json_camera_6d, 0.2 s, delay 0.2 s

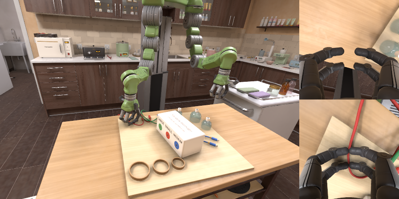R -107 131 839, -5 91 41, 66 -28 70, 0, tips 18 -7 131, 18 7 131, -18 7 131, -18 -9 131. L 418 -10 924, -5 91 41, -80 21 -56, 20, tips 18 18 130, 18 -18 130, -18 -18 130, -18 18 130. Base. Camera 479, 5 -91 -41
{"right": {"position": [-0.107, 0.131, 0.839], "rotation": [-0.747, -0.307, 0.589, 0.663, -0.278, 0.695], "gripper": 0.000, "thumb": [0.018, -0.007, 0.131], "index": [0.018, 0.007, 0.131], "middle": [-0.018, 0.007, 0.131], "ring": [-0.018, -0.009, 0.131]}, "left": {"position": [0.418, -0.010, 0.924], "rotation": [0.597, 0.360, -0.717, -0.801, 0.212, -0.560], "gripper": 0.020, "thumb": [0.018, 0.018, 0.130], "index": [0.018, -0.018, 0.130], "middle": [-0.018, -0.018, 0.130], "ring": [-0.018, 0.018, 0.130]}, "base": [0.000, 0.000, 0.000]}

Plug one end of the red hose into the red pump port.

{"right": {"position": [-0.114, 0.139, 0.802], "rotation": [-0.748, -0.309, 0.588, 0.662, -0.280, 0.695], "gripper": 0.000, "thumb": [0.018, 0.003, 0.123], "index": [0.018, -0.010, 0.120], "middle": [-0.018, -0.011, 0.120], "ring": [-0.018, 0.010, 0.120]}, "left": {"position": [0.419, -0.010, 0.924], "rotation": [0.597, 0.360, -0.717, -0.801, 0.211, -0.560], "gripper": 0.020, "thumb": [0.018, 0.018, 0.130], "index": [0.018, -0.018, 0.131], "middle": [-0.018, -0.018, 0.131], "ring": [-0.018, 0.018, 0.131]}, "base": [0.000, 0.000, 0.000]}
